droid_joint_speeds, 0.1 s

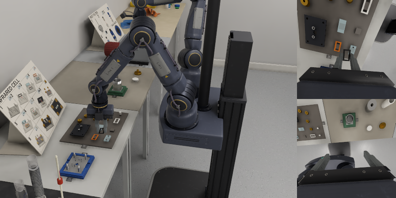R joints -26 -1 -1 105 -18 85 28, 330 -174 314, 0 0 -100, 0 -100 0, 110. L joints -6 27 -18 115 -19 37 105, 404 270 65, 0 0 -100, -99 -17 0, 22. Torso joints 481. Base. Camera -25 1389 900, 17 -85 -50, -98 -20 1

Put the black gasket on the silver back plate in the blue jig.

[0.00, 0.00, 0.00, 0.00, 0.00, 0.00, 0.00, 0.00, 0.61, 0.07, 0.09, -0.51, 0.16, 0.28, -0.89, 0.83, 0.000, 0.000, 0.000, 0.00]
